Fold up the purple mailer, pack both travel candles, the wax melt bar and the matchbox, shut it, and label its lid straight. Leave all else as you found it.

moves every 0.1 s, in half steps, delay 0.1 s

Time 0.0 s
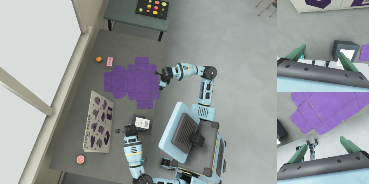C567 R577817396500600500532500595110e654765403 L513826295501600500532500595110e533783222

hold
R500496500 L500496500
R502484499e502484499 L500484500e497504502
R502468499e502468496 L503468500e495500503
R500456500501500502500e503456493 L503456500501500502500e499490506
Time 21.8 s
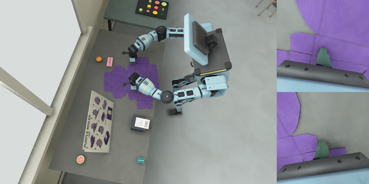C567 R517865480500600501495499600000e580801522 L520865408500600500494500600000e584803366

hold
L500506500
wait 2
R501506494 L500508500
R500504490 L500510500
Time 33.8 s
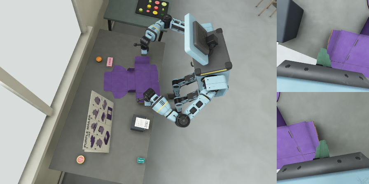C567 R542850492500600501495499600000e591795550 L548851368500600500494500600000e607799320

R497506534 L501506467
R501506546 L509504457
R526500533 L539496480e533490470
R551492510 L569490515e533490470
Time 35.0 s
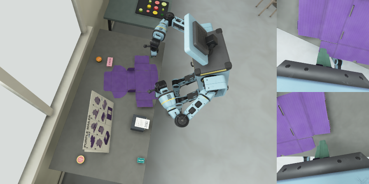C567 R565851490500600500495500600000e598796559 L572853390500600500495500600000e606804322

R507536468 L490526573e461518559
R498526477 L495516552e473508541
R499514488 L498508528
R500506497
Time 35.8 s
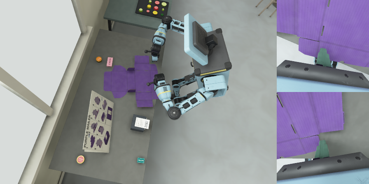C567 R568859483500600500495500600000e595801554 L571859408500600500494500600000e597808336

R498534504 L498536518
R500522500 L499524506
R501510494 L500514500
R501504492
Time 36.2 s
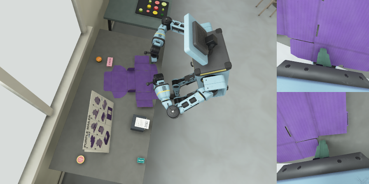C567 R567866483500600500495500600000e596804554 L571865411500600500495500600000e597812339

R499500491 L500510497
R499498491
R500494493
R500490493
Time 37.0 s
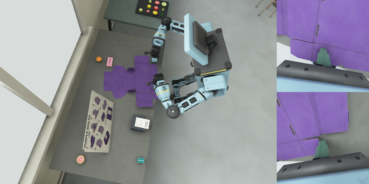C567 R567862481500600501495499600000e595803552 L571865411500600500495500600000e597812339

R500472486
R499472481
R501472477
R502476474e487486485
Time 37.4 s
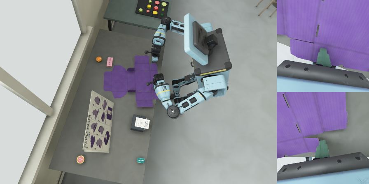C567 R567856479500600501495499600000e593801551 L571865411500600500494500600000e597812339

R502482472 L500510500
R501486470
R502492464
R502500462
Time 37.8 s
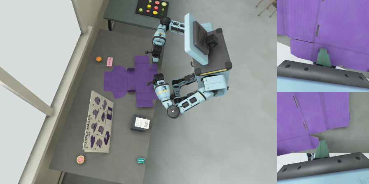C567 R568851474500600501495499600000e590799547 L571865411500600500494500600000e597812339

R504504453494498499500
R503500449490500500500
R502506450487500499500
R501514453487500499500
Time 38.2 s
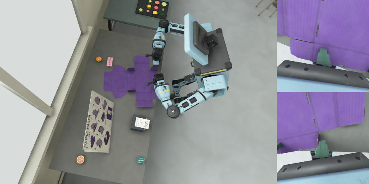C567 R568851464500600496495504600000e587801541 L571865411500600500494500600000e597812339

R503522459489500498500
R502528464490500500500
R501534470e499516484
R501536477e497514482 L500508497
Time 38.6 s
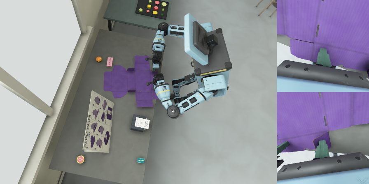C567 R569856455501599489495512599000e586805536 L571865411500600500494500600000e597812339

R500534486e498514487 L500494493
R500532490 L502480482
R501524494 L503472449
R500516497 L505476416
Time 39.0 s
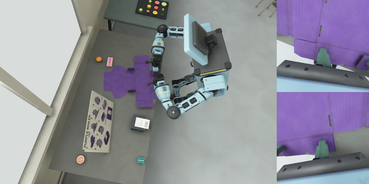C567 R569864452500599488495512599000e586808533 L571863408500600500495500600000e597811337

L508490397
L508506397e561476423
L503516417
L501522446
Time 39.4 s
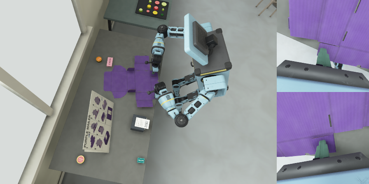C567 R569864452500599488495512599000e586809533 L572861386500600500494500600000e608806321

L500526473
L500526493
L500516500
hold
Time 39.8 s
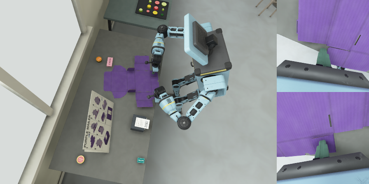C567 R569864452500599488495512599000e586809533 L572866381500600500495500600000e613806317

hold
L499504506
L499504508
L498504514
L499502516
R500510497499500498500 L499498513
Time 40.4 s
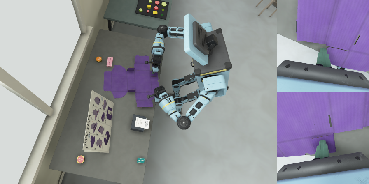C567 R569864452500599489495511599000e586809533 L572866382500600500495500600000e613807317

L500492510
L498484511
L499480513
L499476516
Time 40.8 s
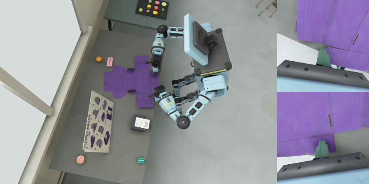C567 R569864452501599488495512599000e586809533 L572864382500600499494501600000e612806318

L499474516
L499472520
L499472523
L498474528
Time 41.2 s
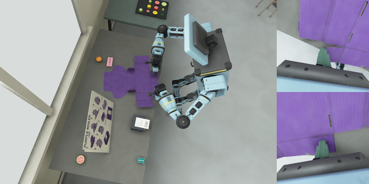C567 R569864452501599488495512599000e586809533 L572859384500600499494501600000e610805318

L497478531
L499482533
L498488536
L498496538
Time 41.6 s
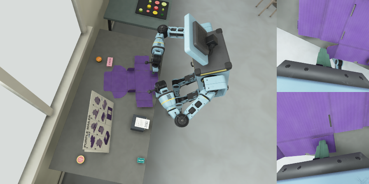C567 R569864452501599488495512599000e586809533 L572853388500600499494501600000e607803321

L497502541e477500526
L495498545506500501500
L496496549508500501500
L496506549513500501500
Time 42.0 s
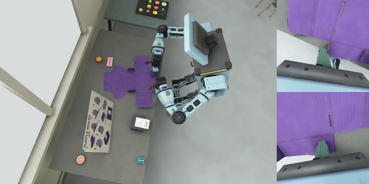C567 R569864452501599488495512599000e586809533 L571852397500600501495499600000e602803326

L495514545513500501500
L496522539513500501500
L496530537510500500500
L496534529
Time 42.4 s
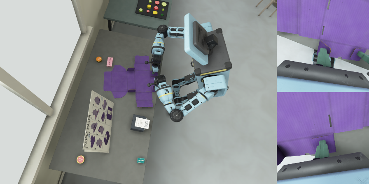C567 R569864452501599488495512599000e586809533 L571854407499600510495490599000e600807331

L499536523
L499536516
L499532508
L499524506
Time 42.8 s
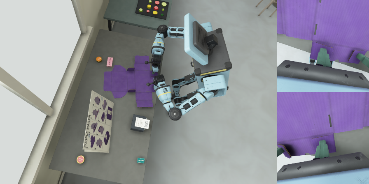C567 R569864452501599488495512599000e586809533 L571862412499599512495488599000e600812335

R500504500 L500516503
R500482510 L500514503
R499456523 L500510500
R495446538508500501500 L500486490
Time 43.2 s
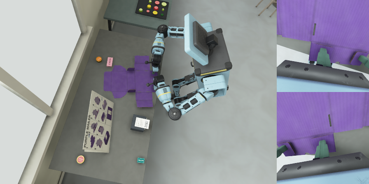C567 R569862452501599488495512599000e586808534 L571864413499599512495488599000e600813335

R496456549516500501500 L501460477e502472479
R495470559517500500500 L500446461493500500500
R495478562514496500540 L503454449486500500500
R497466544508476501540 L505470441484500499500
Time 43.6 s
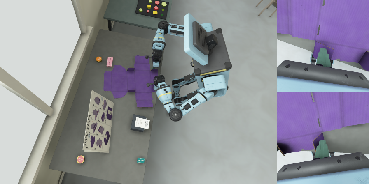C567 R568853463500600497495503600000e586801539 L571857408499600510495490599000e600808332

R499450516503454500540 L500482437487504499500
R501452494501444502540 L483484451497522507500
R501466484501444502540e488472486 L465482471510542515500
R503484476503444500540 L456480487515552518500
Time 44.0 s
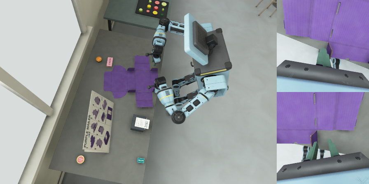C567 R568844468499600500467500594040e586796542 L570852396498600502502498600000e603803326

R504498471503444500540 L454484498515554518500
R504502468501444502531 L455490517517554517500
R504502468501444502500 L459496532517554517500
R506502467501444502500 L459498543515554518500e490502510
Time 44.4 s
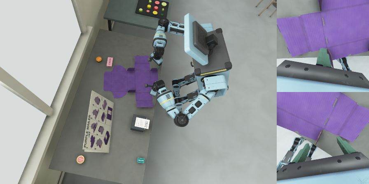C567 R569842462499600501431498572098e583793537 L560848396488598518541489590000e607802321

R506502467501444502500 L459498546515554518500
R504502468501444502500 L462498546515554518500
R504502468501444502500e490490472 L462500546517552517500
R505502465501442502500 L464510552517552517500
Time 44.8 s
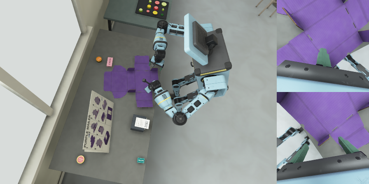C567 R570842455497600501407497537100e581793530 L551848405485593535575487565000e604803324

R505510465501446502500 L465522559515554518500
R506546459500460500500 L468538569517554520500
R505580455498476501500 L470548575517552517500
R502580462 L477546565513542515500
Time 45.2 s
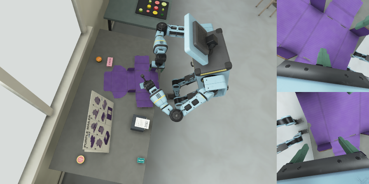C567 R571846446496600501400496499100e579794523 L543852418490585551595493529000e599809333

R502560474500498500500 L483534549509530513500
R501532487 L493516525505516507500
hold
L500500500
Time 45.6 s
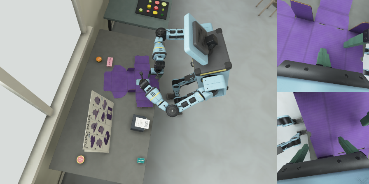C567 R571860441496600501400496495100e579801516 L540859429497581559600500505000e596815343

hold
R500502500 L499502498
R498512497 L498514497
R494524492 L498526497
R495526493 L500528497
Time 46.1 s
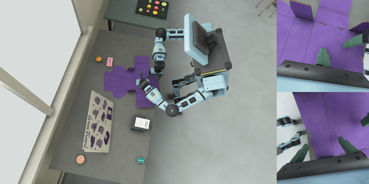C567 R571861440496600500400496495100e579802516 L539861429497581559600500505000e596815343

R499522498 L502522499
R500514500 L506522501
R500508500 L506530501
hold
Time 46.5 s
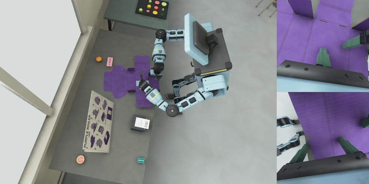C567 R570865439496600500400496495100e580804515 L539864429496580559600501506000e597817343

R497506500498500501500
Re498496501
hold
hold
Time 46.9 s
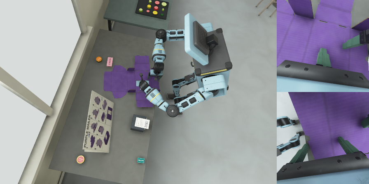C567 R570865439496600500400496495100e580804515 L539864429495580560600501506000e597817343

R490504500 L510534500
R482504498 L514536502
R474502498 Le501506502
R473502500
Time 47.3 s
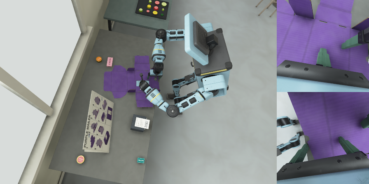C567 R569865439497600500400497495102e580804515 L539864429494580560600502506000e598817343

R476500500
R476500500
R477494499500502503500 L514536502
R477490499500502500506
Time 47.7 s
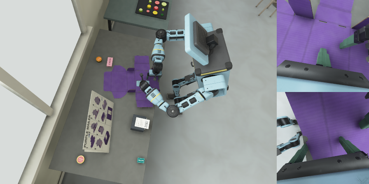C567 R568865439498600500400498494104e580804515 L539864428494580560600503506000e597817342

R477482499
R479478498500502503500
R477474499500502503500
R474472498498502501500
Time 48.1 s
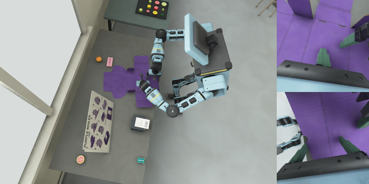C567 R568863439500600501400500494105e579802514 L539864428494580560600503506000e597817342

R470472499
R474474498
R496492501
R518512502
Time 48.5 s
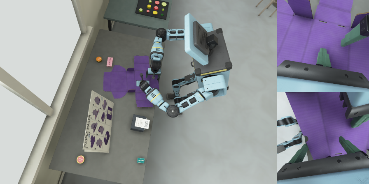C567 R566857439502600500400502494104e578800514 L539864428494580560600503506000e597817342

R527526503
R523530501500500503500e502510503
R506530501
R490522500
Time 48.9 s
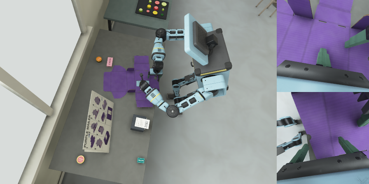C567 R570861439499600500400499495100e579802515 L539864428494580560600503506000e597817342

R482514498500500500500
R477502499
R480488499500500497500
R478478501500500497500
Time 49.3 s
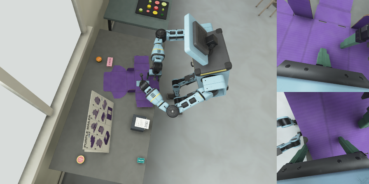C567 R568864439499600500400499495102e579803515 L539864428494580560600503506000e597817342

R474474498500500497500
R470474499499500496500
R466474500495502496506
R460478499489502498500
